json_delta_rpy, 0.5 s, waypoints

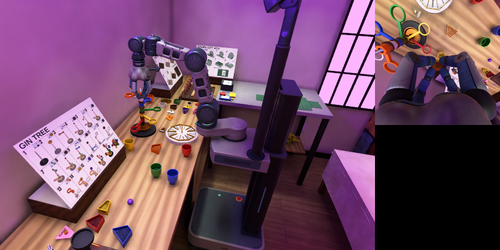R 572 86 324, 0 0 -100, 18 98 0, 18, tips 0 -19 156, 19 0 156, 0 19 156, -19 0 156. Base. Camera 102 1100 802, 17 -84 -51, -97 -23 4

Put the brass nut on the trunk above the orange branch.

{"arm": {"position": {"x": 57.6, "y": -118.4, "z": 12.9}, "rotation": {"roll": 0.0, "pitch": -0.1, "yaw": 0.0}, "grip": 0.02, "thumb": {"thumb_x": 0.0, "thumb_y": 20.0, "thumb_z": -11.0}, "index": {"index_x": -32.0, "index_y": -1.0, "index_z": -21.0}, "middle": {"middle_x": 0.0, "middle_y": -32.8, "middle_z": -21.2}, "ring": {"ring_x": 33.0, "ring_y": -1.0, "ring_z": -22.0}}}
